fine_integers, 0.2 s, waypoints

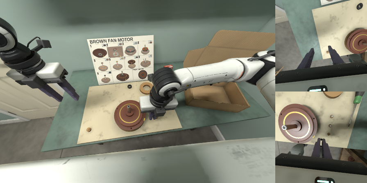R 301 -94 92, 1 0 -100, 2 -100 0, 8. L 384 279 190, 0 0 -100, -1 -100 0, 60. Base. Camera 143 -7 532, 59 -5 -81, -9 -100 0
30070,-9410,9157,-31406,-278,-139,781,38404,27884,19002,31412,-86,-55,6037,0,0,0

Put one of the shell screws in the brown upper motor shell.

28114,-4514,9857,-31394,-552,-2,0,38406,27897,18998,31404,-86,-52,6037,-11,-2,0
